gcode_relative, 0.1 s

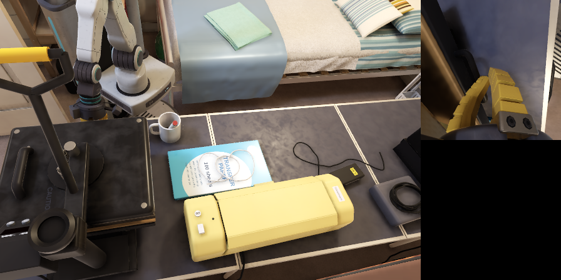R 210 -335 59, 15 -33 -93, -67 66 -34, 0. Camera 783 -585 886, -24 50 -83, 82 56 10

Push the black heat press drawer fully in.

G91 G1 X-3.7 Y5.2 Z8.8 A0.0 B0.0 C-0.5 S0.0
